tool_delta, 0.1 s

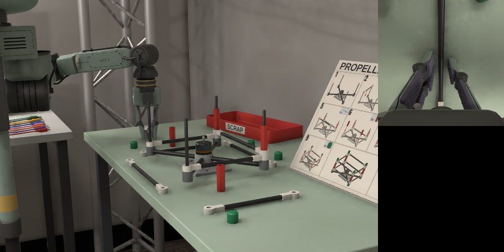R -140 368 1642, 0 100 0, -99 0 -17, 23. Base. Camera 389, -1 21 98, 100 3 0

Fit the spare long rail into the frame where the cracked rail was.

R500500504500500500477 B500500500
